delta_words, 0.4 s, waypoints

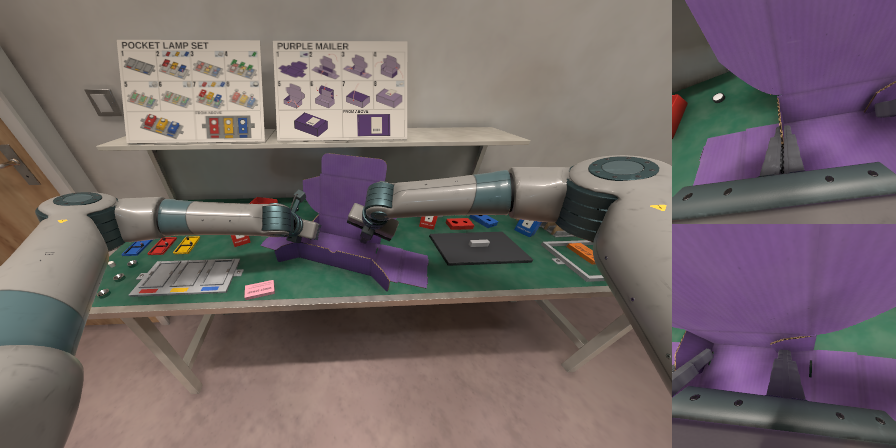R 94 461 582, -3 84 54, 91 25 -34, 0. L -74 473 633, 28 66 70, 93 0 -37, 2. Base. Camera 493, 0 57 82, 100 0 0

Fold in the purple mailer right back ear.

R right 30 up 62 near 53 tipnear 4 ccw 2 tipleft 2 open 1 L down 19 near 1 tipnear 2 tipleft 1 close 2 B500500500
